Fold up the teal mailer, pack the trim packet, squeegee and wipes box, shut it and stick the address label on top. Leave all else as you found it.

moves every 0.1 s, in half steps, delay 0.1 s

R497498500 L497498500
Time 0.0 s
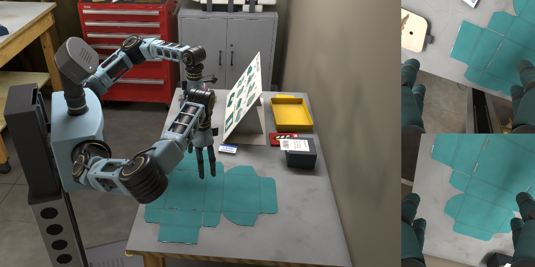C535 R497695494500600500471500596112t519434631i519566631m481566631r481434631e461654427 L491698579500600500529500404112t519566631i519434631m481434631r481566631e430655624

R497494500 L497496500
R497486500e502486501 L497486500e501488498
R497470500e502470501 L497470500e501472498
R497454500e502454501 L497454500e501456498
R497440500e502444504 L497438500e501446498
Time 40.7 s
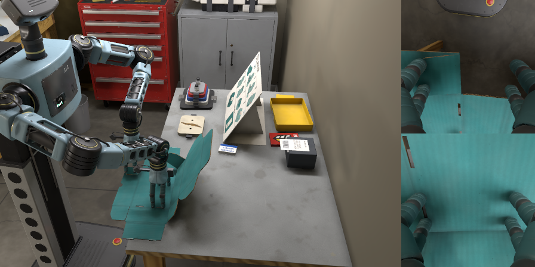C535 R459753517500600500511500599099t519442631i519557631m481558631r481442631e414666465 L427752563499599486510514598100t519558631i519442631m481441631r481558631e432673643

hold
hold
L510482503506500499500t500494500i500506500m500506500r500494500
R495512496 L524464508513500499500t500488500i500512500m500512500r500488500
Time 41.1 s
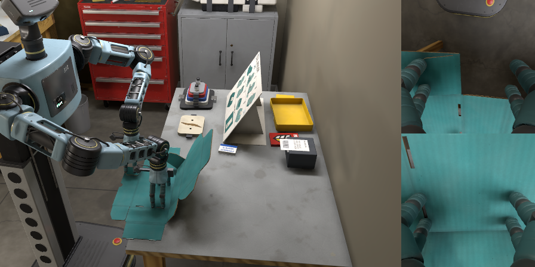C535 R459753517500600500511500599099t519442631i519557631m481559631r481442631e413666465 L427752563499599486510514598100t519558631i519442631m481441631r481558631e432674643

R495506496 L547450507517500497500t500488500i500512500m500512500r500488500
R494494495t500499500i500501500 L568448502518500498500t500488500i500512500m500512500r500488500
R492474487e497478483 L587458489518500498500t500488500i500512500m500512500r500488500
R489452475 L594472472516500499500t500499500i500501500m500501500r500499500
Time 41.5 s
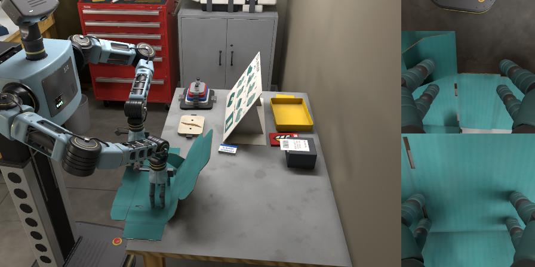C535 R458753517500600500511500599101t519441631i519558631m481559631r481442631e413666464 L435745565499600494510506599072t519543631i519455631m481454631r481545631e434670642

R486446448m500499500 L574486445t500491499i500515499m500515499r500485499
R483450418t500501500 L546498420t500478496i500533493m500534493r500467493
R481460397 L525508404t500465490i500549482m500550482r500450482
R481464387500498500500 L518514400t500504501i500495501m500495501r500505501
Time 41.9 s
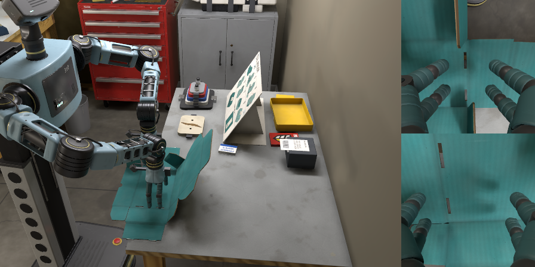C535 R457745508500600500511499599101t519442631i519558631m481558631r481441631e411660457 L447743556499600500510500599033t519526629i519477629m481476629r481524629e439669632

R488468383 L526520406m500479504r500521504
R496472383e451476442 L540524418e508512410
R510478384 L561526440
R522482385 L574528462t500502500i500494500
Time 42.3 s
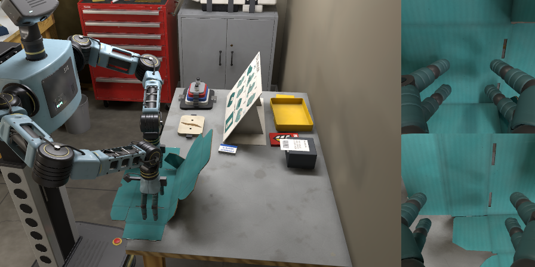C535 R455740490501600501510499599100t519442631i519558631m481558631r481441631e402656445 L452746542499600500510500600051t519535631i519468631m481468631r481532631e442672616

R532486387 L560530482
R540486393 L536530494
R563490417 L514528501
R585496443 L503526502
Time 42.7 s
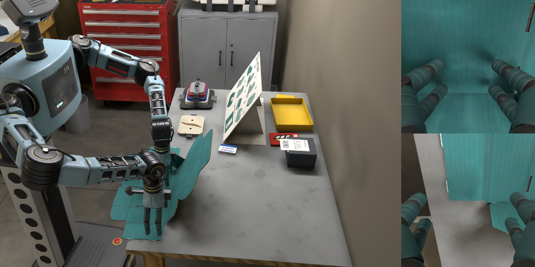C535 R461738472500600501510499599100t519442631i519558631m481558631r481441631e396655440 L461751538499600500510500600055t519536631i519464631m481465631r481536631e442673609

R605500465 L500522503
R609502475 L500516503
R582500485 L500516503
Li500499500
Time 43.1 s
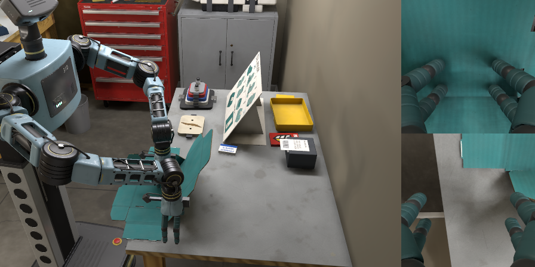C535 R476738465500600501510499599100t519442631i519558631m481558631r481441631e404658448 L461753538500600500510500600055t519536631i519464631m481465631r481536631e441674608

hold
R506502502 Lm500499501r500500501
hold
Lm500498501
R502504504e504494505
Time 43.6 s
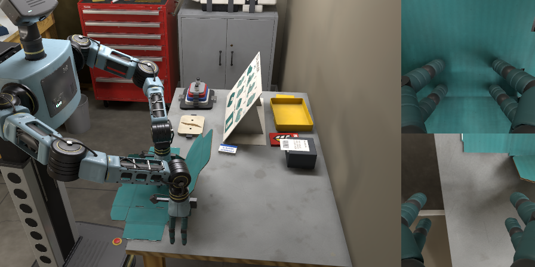C535 R480738464500600501510499599100t519442631i519558631m481558631r481441631e408659453 L461753538500600500510500600056t519536631i519465631m481465631r481536631e441674608

R504526515500498500500 Li500498501
R501546530500496500500
R471544536
R431528537 Lm500497501
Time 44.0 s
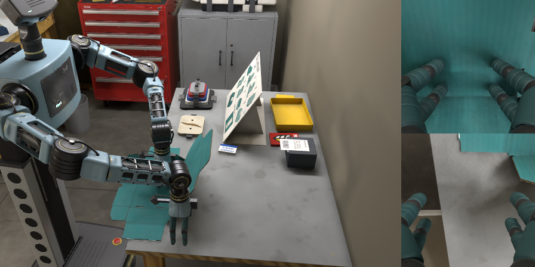C535 R480741466500600501510499600100t519442631i519558631m481558631r481441631e409660455 L461753538500600500510500600056t519536631i519465631m481465631r481536631e441675608

R404510537
R393502539e443476432
R399500550i500500499e459478451
R414500561
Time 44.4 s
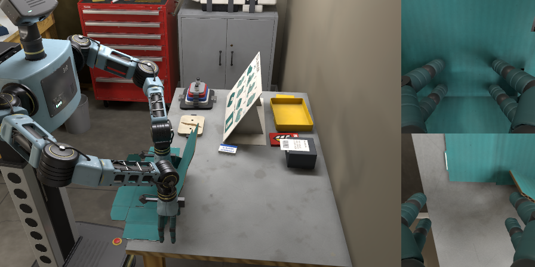C535 R468745472501600500509500600100t519442631i519558632m481558631r481441631e403659447 L461753538500600500510500600055t519536631i519465631m481465631r481536631e441675608

R434502574 Li500497501
R455504583 Lm500496501
R478508588
R498510588i500502500 Lt500499500i500497500
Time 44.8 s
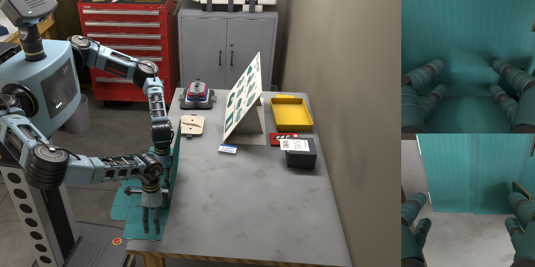C535 R457745482501600500509500600098t519442631i519557631m481558631r481441631e400657443 L461753538500600500510500600055t519536631i519465631m481465631r481536631e441675608

R517512579
R526512566 Lm500496500
R523508544m500504499 Li500497500
Lm500496500r500501501
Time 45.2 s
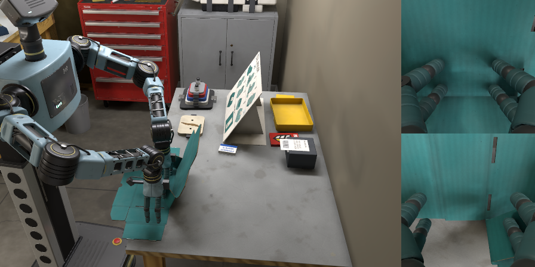C535 R457746495500600500509500600100t519442631i519559631m481556631r481441631e405659449 L461753538500600499510500600056t519536631i519464631m481464631r481536631e441675608

R507502507m500504499
hold
Lt500500501
Rm500502500
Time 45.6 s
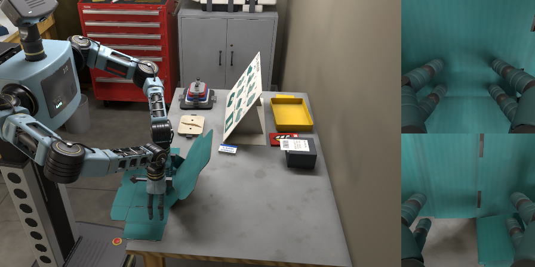C535 R459747498500600501509499600101t519442631i519559631m481558631r481441631e407660452 L461753538500600500510500600056t519536631i519464631m481464631r481536631e441675608

hold
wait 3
Rm500500501 Lr500502500
R497500498m500499500
R482492487 Lt499500500m500495501
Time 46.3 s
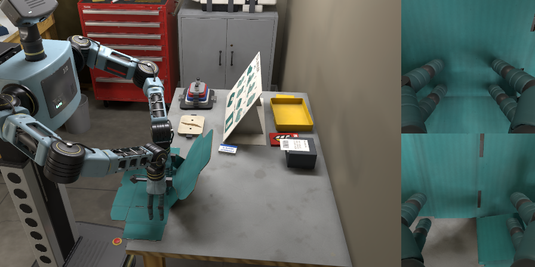C535 R459747498500600501509499600101t519442631i519559631m481560631r481441631e407660452 L461753538500600500510500600056t519536631i519464631m481464631r481536631e441675608

R463484473
R445476460e459474451
R430476450502500501500 Lr500502501
R410484437514500501500
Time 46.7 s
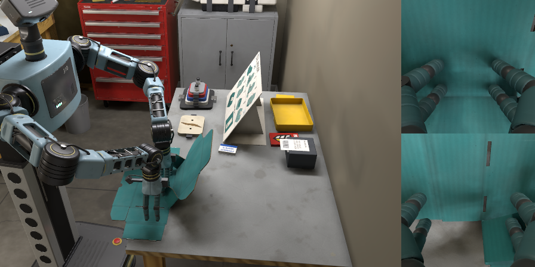C535 R455745494501600501509499600101t519442631i519559631m481558631r481441631e403658447 L461753538500600500510500600056t518536631i519463631m481464631r481536631e441675608

R392496427533500499500 Li500499501
R376512422551500498500 Li500499500
R370526423564500497500
R368536427571500494500 Lr500503500
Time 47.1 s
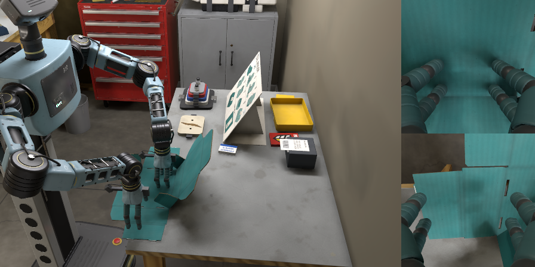C535 R439744484502599514508486599101t519442631i519559631m481558631r481441631e385656433 L461753538500600500510500600057t518536631i519463631m481464631r481536631e441674608

R376540430571500494500 Li500499500
R412530448551502495500 Lt501500500
R452516468
R484506488511502498500
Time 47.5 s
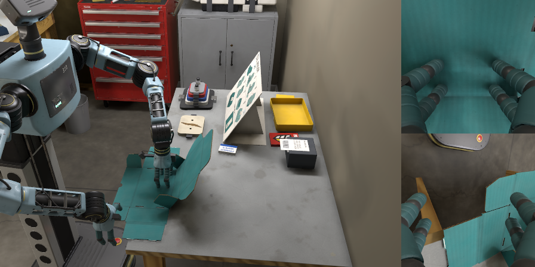C535 R419749474504587549507451587101t519442631i519559631m481559631r481441631e359657426 L461753538500600500510500600057t518536631i519463631m481465631r481536631e441675608

Lt500499500i500500501m500494500
hold
Lm500494500r500502501
R500504500
